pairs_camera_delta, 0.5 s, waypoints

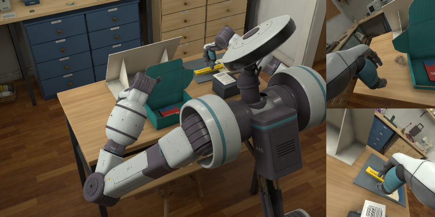R 267 -251 2148, 6 78 63, -36 -57 74, 24, tips 21 36 153, 30 80 155, 6 80 154. L -141 10 1760, 8 74 67, 77 38 -51, 52, tips 21 -22 153, 30 -94 154, 6 -94 154. Base. Camera 2101, -2 -78 -62

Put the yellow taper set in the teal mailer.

R: position x=-1 y=-17 z=+50 rotation rx=+1.0 ry=+4.2 rz=+0.3 grip=+41 thumb thumb_x=+0 thumb_y=-22 thumb_z=+0 index index_x=+0 index_y=+22 index_z=+0 middle middle_x=+0 middle_y=+22 middle_z=+0 | L: thumb thumb_x=+0 thumb_y=+0 thumb_z=+0 index index_x=+0 index_y=-1 index_z=+0 middle middle_x=+0 middle_y=+0 middle_z=+0 | base forward=+0 left=+0 turn_left=+0.0
